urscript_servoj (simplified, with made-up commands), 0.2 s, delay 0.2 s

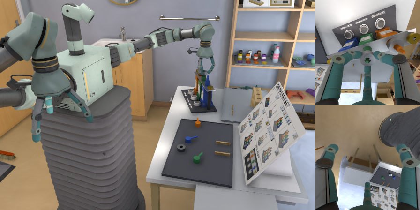R joints 169 73 -126 113 -130 165 57, 278 -418 1175, 0 0 -100, 0 100 0, 142, tips 0 -82 147, 71 41 147, -71 41 147. L joints 102 71 -90 76 -135 127 91, 464 556 995, 1 1 -100, -65 76 0, 34, tips 0 25 146, 21 -12 146, -22 -12 146. Torso joints 316. Base. Camera 764 -868 1537, -35 81 -47, 93 38 -2
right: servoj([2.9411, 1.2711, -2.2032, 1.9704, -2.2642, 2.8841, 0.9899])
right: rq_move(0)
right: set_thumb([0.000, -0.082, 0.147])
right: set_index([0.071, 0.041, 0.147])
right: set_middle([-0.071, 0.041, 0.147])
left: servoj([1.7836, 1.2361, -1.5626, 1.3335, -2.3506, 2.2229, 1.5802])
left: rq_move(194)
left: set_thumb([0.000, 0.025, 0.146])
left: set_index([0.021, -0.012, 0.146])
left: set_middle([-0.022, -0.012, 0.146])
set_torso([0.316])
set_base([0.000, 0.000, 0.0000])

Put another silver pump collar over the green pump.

left: servoj([1.7451, 1.2443, -1.5474, 1.3455, -2.3320, 2.1835, 1.6079])
left: rq_move(222)
left: set_thumb([0.000, 0.017, 0.143])
left: set_index([0.010, -0.006, 0.142])
left: set_middle([-0.011, -0.007, 0.141])
set_base([0.000, 0.000, 0.0001])
